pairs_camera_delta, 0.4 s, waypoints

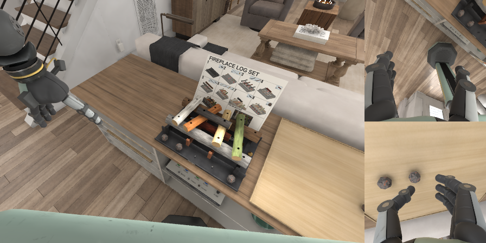R 721 304 569, -4 37 93, -82 -54 18, 44, tips 0 -32 145, 23 30 146, 0 30 147, -23 29 147. L -315 -9 445, 0 61 79, 100 6 -5, 126, tips 0 76 145, 23 -74 147, 0 -74 147, -23 -74 147. Base. Camera 730, 0 -61 -80

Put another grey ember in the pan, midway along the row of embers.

R: position x=+27 y=+17 z=+0 rotation rx=+0.1 ry=+0.7 rz=+0.1 grip=-1 thumb thumb_x=+0 thumb_y=+0 thumb_z=+0 index index_x=+0 index_y=+0 index_z=+0 middle middle_x=+0 middle_y=+0 middle_z=+0 ring ring_x=+0 ring_y=+0 ring_z=+0 | L: position x=+0 y=+0 z=+0 | base forward=+0 left=+0 turn_left=+0.0
